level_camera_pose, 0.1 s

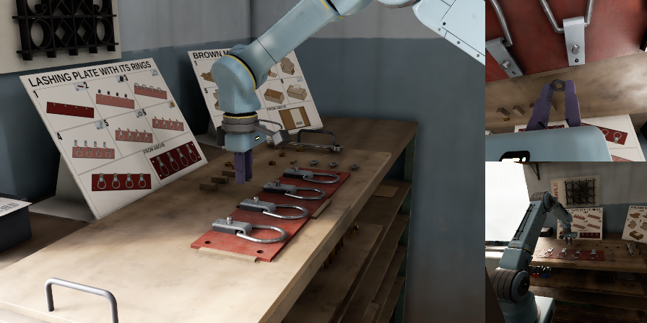R -7 296 977, 0 100 0, -42 0 -91, 21. Base. Camera 1187, 0 26 96, 100 2 0
R498574494500600500458500409021 B500500500

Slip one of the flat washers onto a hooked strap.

R495574479501600500458500409000
